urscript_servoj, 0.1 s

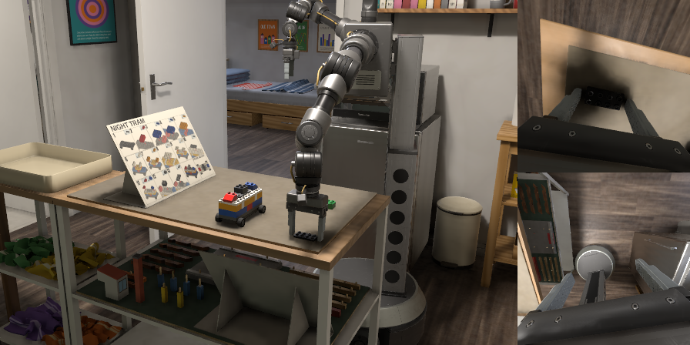R joints 118 35 -99 132 -80 22 -172, 404 -216 351, 0 0 -100, 0 -100 0, 110. L joints 56 86 -126 54 -24 31 -26, 167 824 22, 0 0 -100, 96 -27 0, 79. Torso joints 823. Base. Camera -14 2231 637, 21 -93 -29, -97 -22 0
servoj([2.0571, 0.6114, -1.7243, 2.3101, -1.3954, 0.3792, -3.0095]) # right
rq_move(0) # right
servoj([0.9830, 1.4942, -2.2016, 0.9454, -0.4131, 0.5428, -0.4495]) # left
rq_move(73) # left
set_torso([0.823])
set_base([0.000, 0.000, 0.0000])

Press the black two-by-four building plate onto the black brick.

servoj([0.9836, 1.4935, -2.2034, 0.9443, -0.4106, 0.5441, -0.4481]) # left
rq_move(133) # left
set_base([0.000, 0.000, 0.0002])
